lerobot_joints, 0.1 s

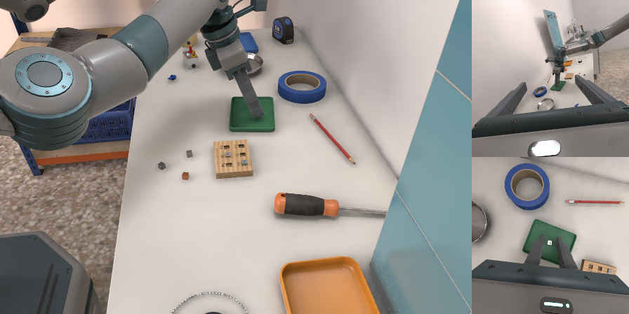R joints 69 -2 -67 61 -137 86 51, 779 74 24, 35 2 -94, 7 -100 0, 32. L joints 21 49 16 93 -62 81 -63, 599 418 262, 45 -88 -14, -89 -43 -18, 128. Torso joints 619. Camera 660 -626 473, 8 76 -64, 99 -12 -2
{"right_j1.pos": 68.8, "right_j2.pos": -1.8, "right_j3.pos": -66.7, "right_j4.pos": 61.2, "right_j5.pos": -136.7, "right_j6.pos": 86.0, "right_j7.pos": 51.4, "right_grip.pos": 25, "left_j1.pos": 20.9, "left_j2.pos": 48.8, "left_j3.pos": 16.5, "left_j4.pos": 92.9, "left_j5.pos": -62.1, "left_j6.pos": 81.1, "left_j7.pos": -63.3, "left_grip.pos": 100, "t1.pos": 619.3}

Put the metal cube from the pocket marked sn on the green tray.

{"right_j1.pos": 69.0, "right_j2.pos": -1.6, "right_j3.pos": -66.5, "right_j4.pos": 61.5, "right_j5.pos": -136.5, "right_j6.pos": 86.3, "right_j7.pos": 51.5, "right_grip.pos": 25, "left_j1.pos": 20.9, "left_j2.pos": 48.8, "left_j3.pos": 16.5, "left_j4.pos": 93.0, "left_j5.pos": -62.1, "left_j6.pos": 81.1, "left_j7.pos": -63.3, "left_grip.pos": 100, "t1.pos": 619.4}
